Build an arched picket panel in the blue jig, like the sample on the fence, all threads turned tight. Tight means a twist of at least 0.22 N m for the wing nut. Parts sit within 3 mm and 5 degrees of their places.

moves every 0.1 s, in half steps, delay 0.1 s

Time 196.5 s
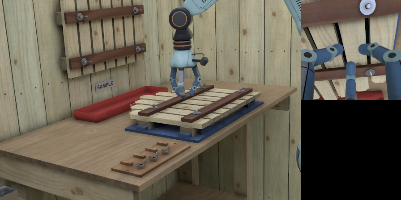C514 R519586614500600501409500459031t500477647i520512646m480512646e592479603

R465502378498432500500
R463502376496432500500
R463500374498432500500
R463500376498432500500
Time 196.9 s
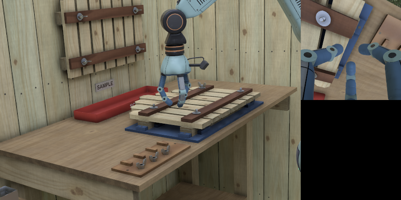C514 R512586586500600501442501419031t500477647i520512646m480512646e586481596

R463506378498432500500
R465522382498436500500
R468540388498444500500
R475558412498468500500
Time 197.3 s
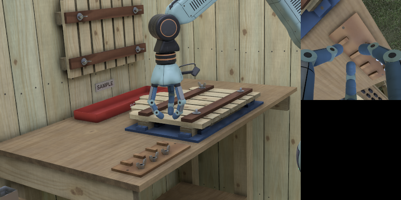C514 R504591560500600501486501401031t500477647i520512646m480512646e575487586

R481570439
R490564469
R497548488
R500526498
